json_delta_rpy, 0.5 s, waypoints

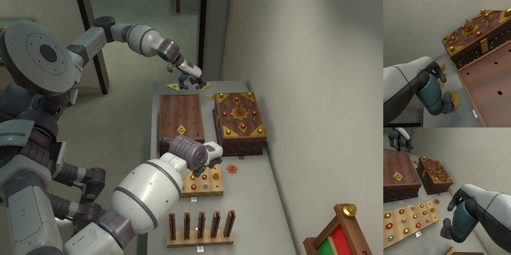R 699 -215 241, 0 0 -100, 78 63 0, 13, tips 24 34 133, 26 82 135, 9 54 93. L 686 364 122, -1 0 -100, -100 -4 1, 20, tips 24 -30 133, 26 -86 135, 9 -54 93. Base. Camera 587 -807 1130, 6 66 -74, 100 -6 2

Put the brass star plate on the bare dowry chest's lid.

{"right": {"position": {"x": 0.1, "y": -0.2, "z": -0.2}, "rotation": {"roll": -0.1, "pitch": 0.0, "yaw": 0.0}, "thumb": {"thumb_x": 0.6, "thumb_y": -0.5, "thumb_z": 0.1}, "index": {"index_x": 0.0, "index_y": 0.1, "index_z": -0.1}, "middle": {"middle_x": 0.0, "middle_y": 0.0, "middle_z": 0.1}}, "left": {"position": {"x": 9.9, "y": 46.6, "z": -85.1}, "rotation": {"roll": -0.1, "pitch": -0.3, "yaw": 1.2}, "grip": 0.17, "thumb": {"thumb_x": 0.0, "thumb_y": -0.2, "thumb_z": 0.1}, "index": {"index_x": 0.0, "index_y": -0.1, "index_z": -0.1}, "middle": {"middle_x": 0.0, "middle_y": -0.5, "middle_z": -0.5}}, "base": {"forward": 0.0, "left": 0.1, "turn_left": 0.0}}
